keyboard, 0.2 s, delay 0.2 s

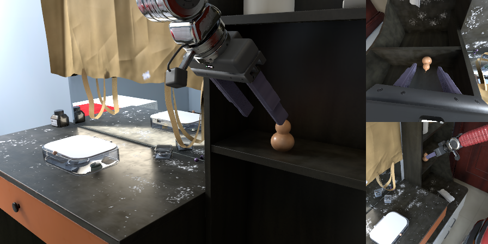R 139 147 609, 56 72 40, -58 0 81, 71. Camera 348, -1 26 97, 100 3 0

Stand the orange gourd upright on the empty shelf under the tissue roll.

> a9 r10 s6
